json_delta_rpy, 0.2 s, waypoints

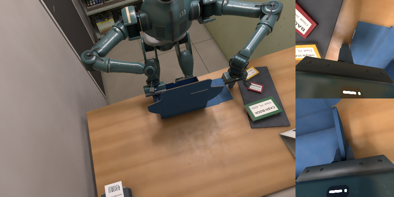R 475 -163 28, 53 1 -85, 5 -100 1, 9. L 452 250 12, 0 4 -100, 4 -100 -4, 0. Base. Camera 960 -186 971, -49 -3 -87, 18 98 -13

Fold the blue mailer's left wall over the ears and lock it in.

{"right": {"position": {"x": 0.8, "y": -1.8, "z": -13.7}, "rotation": {"roll": -1.0, "pitch": 0.3, "yaw": -0.5}, "grip": 0.07}, "left": {"position": {"x": 2.4, "y": -12.8, "z": -2.0}, "rotation": {"roll": -0.2, "pitch": 0.1, "yaw": 0.1}}, "base": {"forward": 0.0, "left": -0.1, "turn_left": 0.0}}
